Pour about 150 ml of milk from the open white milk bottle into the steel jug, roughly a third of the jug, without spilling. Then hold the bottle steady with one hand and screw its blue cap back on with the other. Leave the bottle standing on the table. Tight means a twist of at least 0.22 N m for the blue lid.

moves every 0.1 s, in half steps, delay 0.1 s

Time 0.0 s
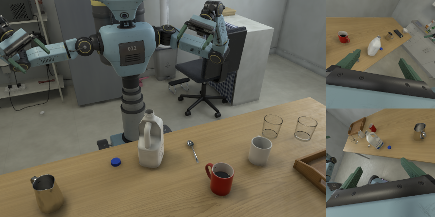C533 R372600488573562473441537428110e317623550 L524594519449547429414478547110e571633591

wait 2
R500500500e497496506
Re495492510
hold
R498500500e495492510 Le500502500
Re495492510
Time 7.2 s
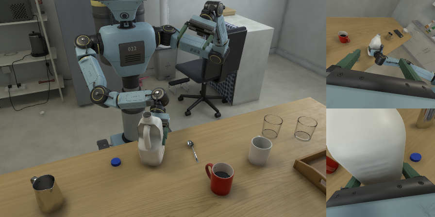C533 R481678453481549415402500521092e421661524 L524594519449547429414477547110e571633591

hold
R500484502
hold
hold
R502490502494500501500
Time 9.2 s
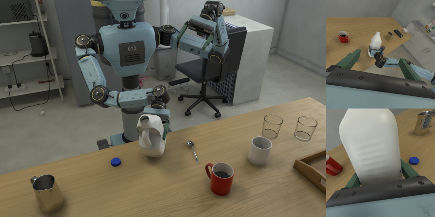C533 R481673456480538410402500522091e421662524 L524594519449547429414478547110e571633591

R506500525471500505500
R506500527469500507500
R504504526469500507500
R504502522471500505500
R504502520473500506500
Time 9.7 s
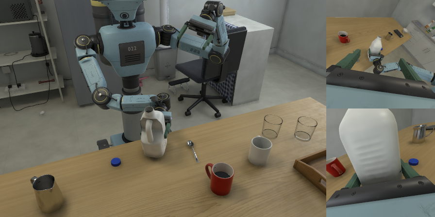C533 R483675462479513403402500521091e421666528 L524594519449547429414478547110e571633591

R502500518478502504500
R503500514482500502500
R501500510488500503500
R501500506492500501500
hold
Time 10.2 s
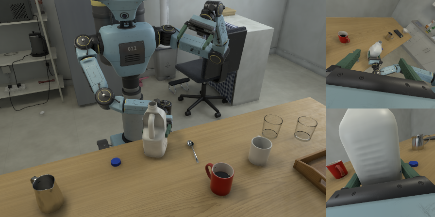C533 R484677466479494402402500521091e423669531 L524594519449547429414478547110e571633591

R500498502498500500500
hold
hold
R498500502500500498514
R498498500
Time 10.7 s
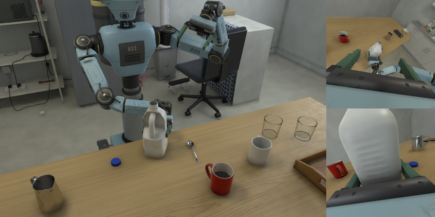C533 R484677467479492403402499521091e423669531 L524594519449547429414478547110e571634591

R498498498506500497500
R498498496513500495500
R497498492523500494500
R497498488529500493500
R499500490525500492500
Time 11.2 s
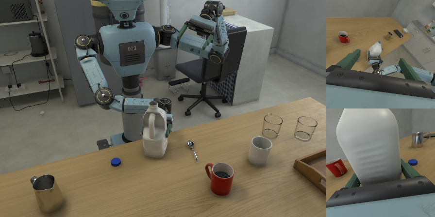C533 R484677466479500402402499521093e422668530 L524594519449547428414478547110e571634591

R500502496516500496500
R500502498508500499500
hold
hold
R500500502500500500460
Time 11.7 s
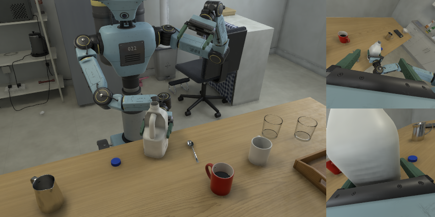C533 R484677464479517404402500522105e422667529 L524594519449547428414478547110e571634591

R500500500500500500460
R500500500500500500460
R496500498500500500460
R496500498500500500490
R496500498500502500490
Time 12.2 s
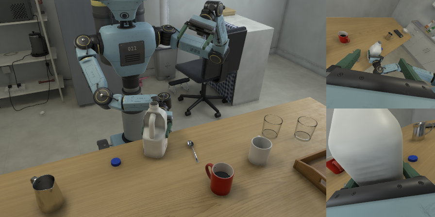C533 R484677465479517404402500521093e422667529 L524594519449547428414478547110e571634591

R498498498500502500490
R498492498
R496482498
R496470498
R500458500
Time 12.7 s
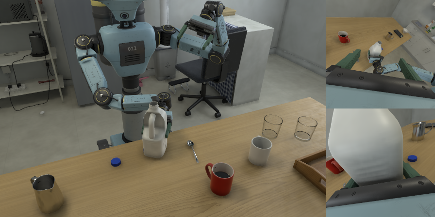C533 R483677464479519404402500522093e422667529 L524594519449547429414478547110e571634591

R504458502
R502464502
R500474502
hold
hold
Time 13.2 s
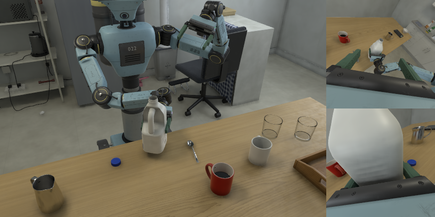C533 R483670464478519404402500522093e422665527 L524594519449547429414478547110e571633591

hold
hold
hold
hold
R495492493496498500500
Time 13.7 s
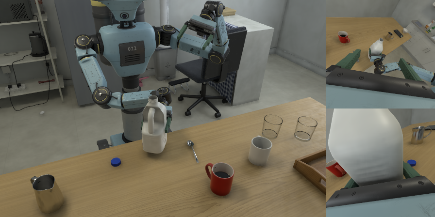C533 R484670464478518404402500522093e422665527 L524594519449547429414478547110e571633591

R488490483496498498500
R477490472496498496500
R471490465496496496500
R464492454497494494500
R459490446497494492500
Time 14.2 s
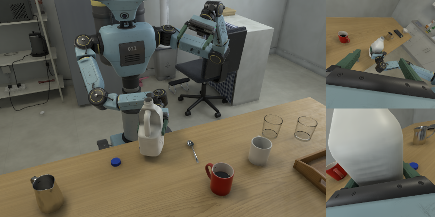C533 R479670458481518403402503519093e416665525 L524594519449547429414477547110e571633591

R452488437497494492500
R448488435495492491500
R446488433495492489500
R446488431497494490500
R446488431497494490500
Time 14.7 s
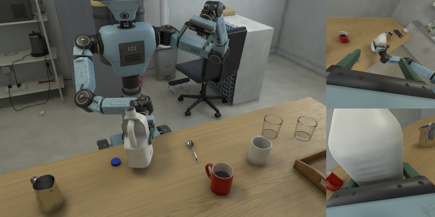C533 R466669441490518402401512512093e401664519 L524594519449547429414478547110e571634591

R446488431497492490500
R446488431495492491500
R446486431495492489500
R446486433497492490500
R444486432497492490500
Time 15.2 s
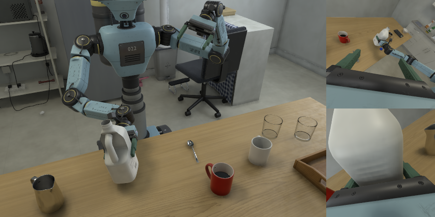C533 R451669421500518402403522504093e389661516 L524594519449547429414478547110e571634591

R446488435498492484500
R448490439498490478500
R454492457498488474500
R462494476501488470500
R473496491501490466500
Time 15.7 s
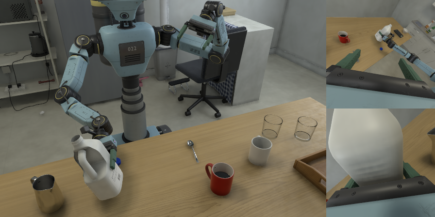C533 R436668404512516402408539495093e381657515 L524594519449548429414478547110e571633591

R478496496501490466500
R484498498503490466500
R484498498503492466500
R492496501503494468500
R498494504503496470500
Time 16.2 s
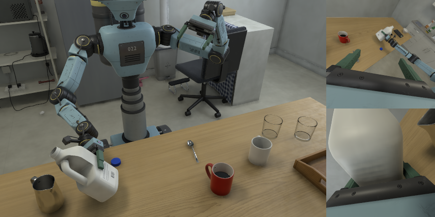C533 R431670402526514404424564489092e375660517 L524594519449548429414478547110e571633591

R504490504503498472500
R504488502502498474500
R506486503502498476500
R506486505502500476500
R508486505502500480500
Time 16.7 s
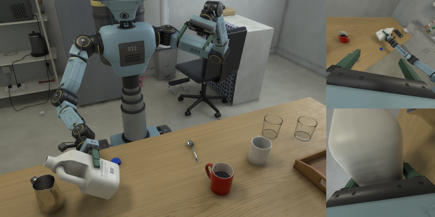C533 R431670402532510406446584490092e376663519 L524594519449548429414478547110e571633591

R506484505500498484500
R504486502499498488500
R504490502499500492500
R502488502499500494500
hold
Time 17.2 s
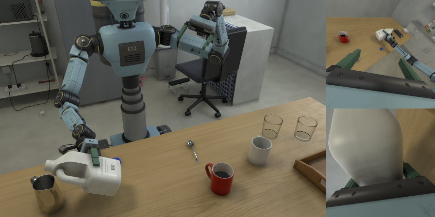C533 R433670402534507406458590492092e378665520 L524594519449548429414478547110e571633591

hold
hold
hold
hold
hold
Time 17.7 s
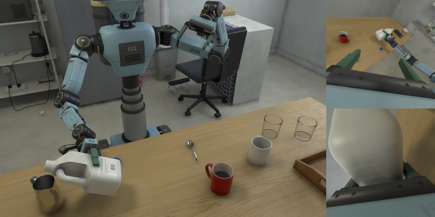C533 R433670403534507406459591492092e378665520 L524594519449548429414478547110e571633591

hold
hold
R502486504
hold
hold
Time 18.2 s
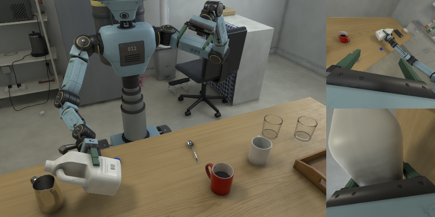C533 R433669403535507406459591492092e378665520 L524594519449548429414478547110e571634591

hold
hold
hold
hold
hold
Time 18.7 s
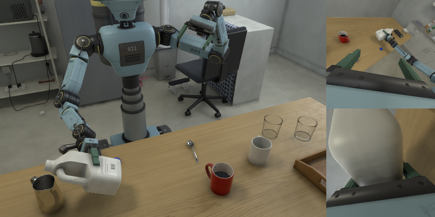C533 R433669403535507406459591492092e378665520 L524594519449548429414478547110e571634591

hold
hold
hold
hold
hold
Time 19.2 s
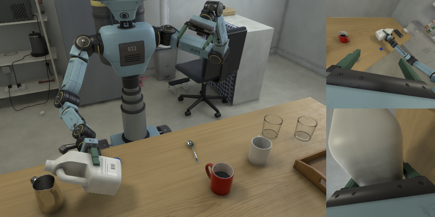C533 R433669403535507406459591492092e378665520 L524594519449548429414478547110e571633591

hold
hold
hold
hold
hold
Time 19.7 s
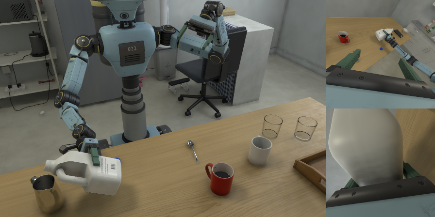C533 R433669403535507406459591492092e378665520 L524594519449548429414478547110e571634591

hold
hold
hold
hold
hold
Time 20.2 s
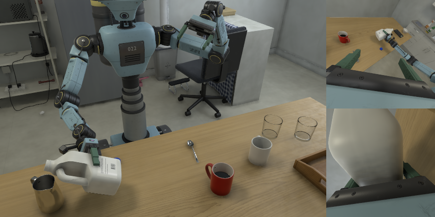C533 R433669403535507406459591492092e378665520 L524594519449548429414478547110e571634591

hold
hold
hold
hold
hold
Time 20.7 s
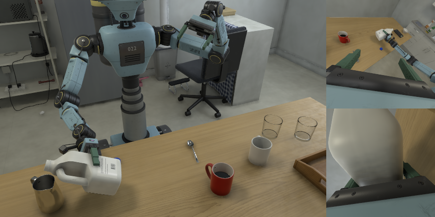C533 R433669403535507406459591492092e378665520 L524594519449548429414478547110e571634591

hold
hold
hold
hold
hold
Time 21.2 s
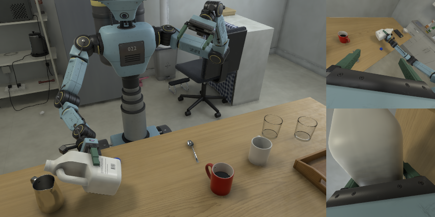C533 R433669403535507406459591492092e378665520 L524594519449548429414478547110e571634591

hold
hold
hold
hold
hold
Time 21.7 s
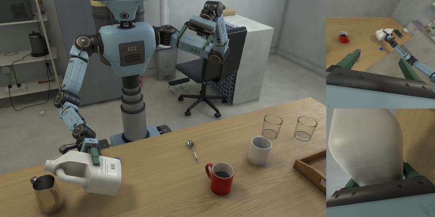C533 R433669403535507406459591492092e378665520 L524594519449548429414478547110e571634591

hold
hold
R500484502499500494500
R498480502501500488500
R502478502502500484500
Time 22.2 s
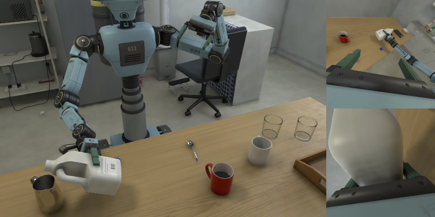C533 R433669403535507406460591492092e378665520 L524594519449548429414478547110e571634591

R504476502500500484500
R506478503500500484500
R504478502501500486500
R502478502501500486500
R502478502499500490500
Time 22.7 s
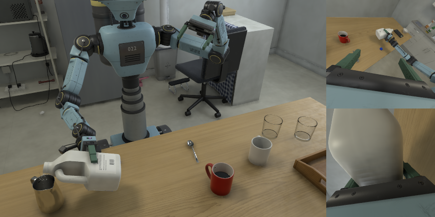C533 R434666403535505407472596495092e379666520 L524594519449548429414478547110e571634591

R502482504499500492500
R502484504
hold
hold
hold
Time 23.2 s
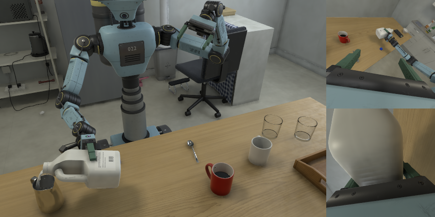C533 R434664403535504407479598497092e379666521 L524594519449548429414478547110e571633591

hold
hold
hold
hold
hold
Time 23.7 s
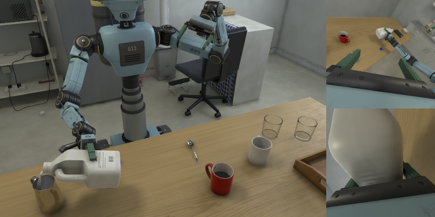C533 R434664403535504407479598497092e379666521 L524594519449548429414478547110e571634591

hold
hold
hold
hold
hold
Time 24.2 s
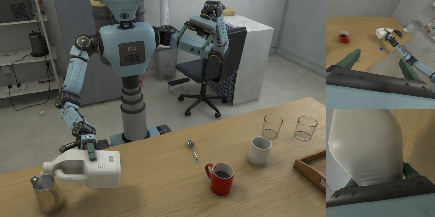C533 R434664403535504407479598497092e379666521 L524594519449548429414478547110e571634591

R500490502
R500492502
hold
hold
hold
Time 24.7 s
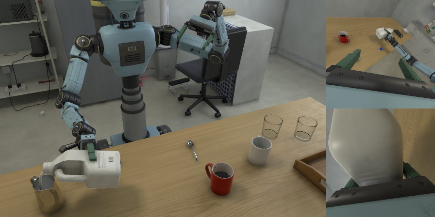C533 R434664403535504407479598496092e379666521 L524594519449548429414478547110e571634591

hold
hold
hold
hold
hold
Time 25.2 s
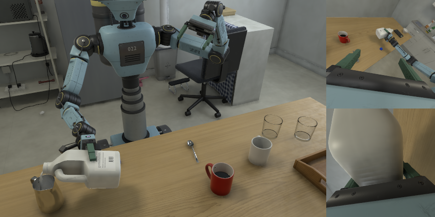C533 R434664403535504407479598496092e379666521 L524594519449548429414478547110e571633591

hold
hold
hold
hold
hold
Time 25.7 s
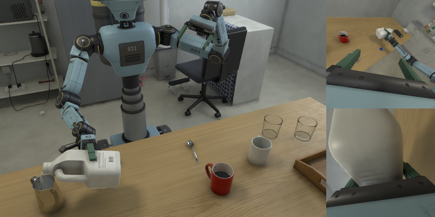C533 R434664403535504407479598496092e379666521 L524594519449548429414478547110e571634591

R500494502496500502500
R498500502495500508500
R498506502495500514500
R496504502494500518500
R496502502494500518500
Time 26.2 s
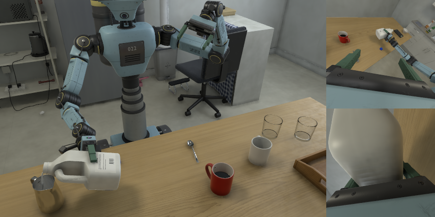C533 R433666403535505406473596495092e379666521 L524594519449548429414478547110e571634591

R494500501495500516500
R496500502495500512500
R496496500495500508500
hold
R500490502
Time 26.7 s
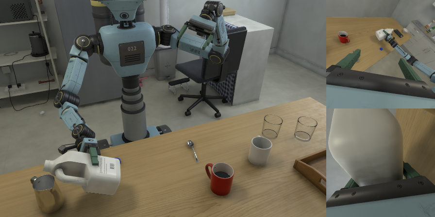C533 R432669403534507406460591492092e377665520 L524594519449548429414478547110e571634591

hold
hold
hold
hold
hold
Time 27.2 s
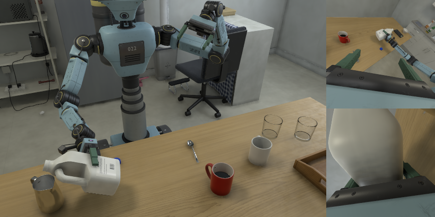C533 R432669403534507406459591492092e377665520 L524594519449548429414478547110e571633591

hold
hold
hold
hold
hold
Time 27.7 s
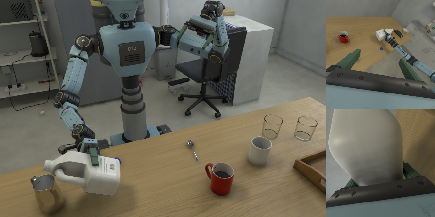C533 R432669403534507406459591492092e377665520 L524594519449548429414478547110e571633591

hold
hold
hold
hold
hold
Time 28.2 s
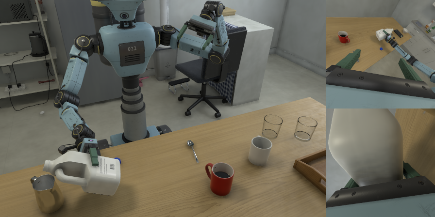C533 R432669403534507406459591492092e377665520 L524594519449547429414478547110e571633591

hold
hold
hold
hold
hold
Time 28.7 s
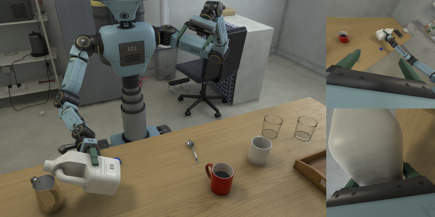C533 R432669403534507406459591492092e377665520 L524594519449547429414478547110e571633591

hold
hold
hold
hold
hold
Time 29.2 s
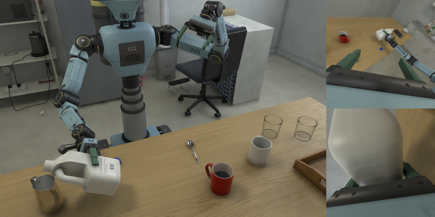C533 R432669403534507406459591492092e377665520 L524594519449548429414478547110e571633591

hold
hold
hold
hold
hold
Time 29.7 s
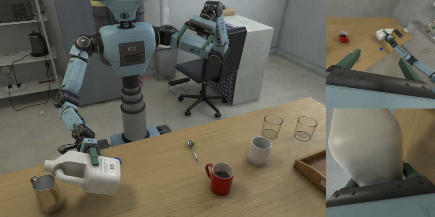C533 R432669403534507406459591492092e377665520 L524594519449547429414478547110e571633591

hold
hold
hold
hold
hold
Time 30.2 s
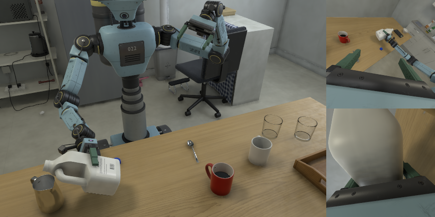C533 R432669403534507406459591492092e377665520 L524594519449547429414478547110e571633591

hold
hold
hold
hold
hold
